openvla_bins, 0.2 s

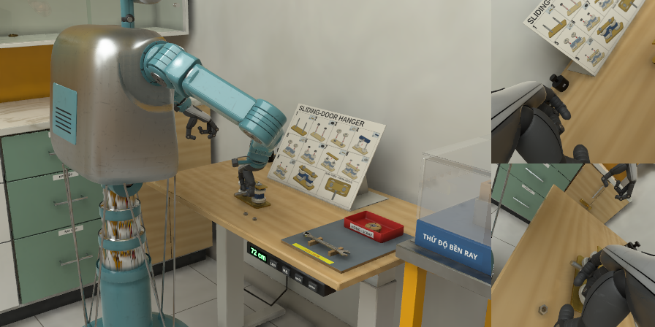R 3 98 1928, 0 95 31, -30 -30 91, 19, tips 17 23 107, 17 70 108, 6 44 74. L -162 -86 2256, 0 95 31, -96 9 -27, 27, tips 16 -18 106, 17 -76 107, 6 -44 74. Base. Camera 749, 0 -95 -31

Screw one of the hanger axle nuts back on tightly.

127 155 135 128 129 128 51 128 128 128 128 128 128 128 128 128 128 128 128 128 128 128 72 128 128 128 128 128 128 128 128 128 128 128 128
